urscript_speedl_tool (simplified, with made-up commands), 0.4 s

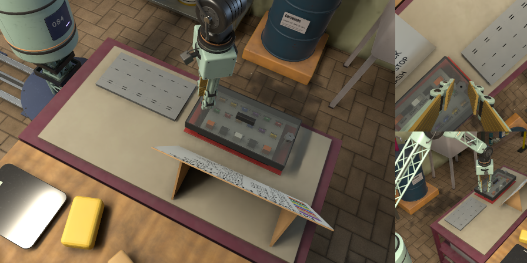R 90 831 592, 0 100 1, -23 -1 97, 39. Base. Camera 1800, 7 87 49, 100 -8 0

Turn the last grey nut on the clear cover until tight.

speedl(in_tool([0.000, 0.000, 0.000, 0.00, 0.01, -1.56]), a=5)
rq_move(199)
set_base([0.000, 0.000, 0.000])
